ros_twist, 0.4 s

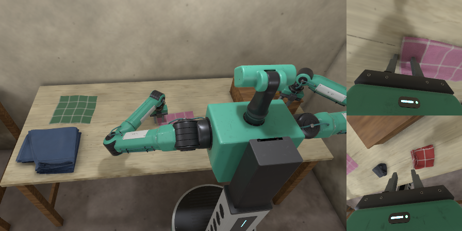R 348 -348 251, 4 17 -98, -30 -94 -18, 39. L 504 328 13, 0 -4 -100, 5 -100 4, 38. Base. Camera -503 401 1169, 67 -11 -74, -12 -99 3

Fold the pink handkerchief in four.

right_twist: {linear: {x: 0.000, y: 0.001, z: 0.001}, angular: {x: 0.00, y: 0.00, z: 0.00}}
right_gripper: {position: 0.039}
left_twist: {linear: {x: 0.001, y: -0.009, z: -0.001}, angular: {x: -0.01, y: 0.01, z: 0.01}}
left_gripper: {position: 0.026}
cmd_vel: {linear: {x: 0.000, y: 0.000}, angular: {z: 0.000}}
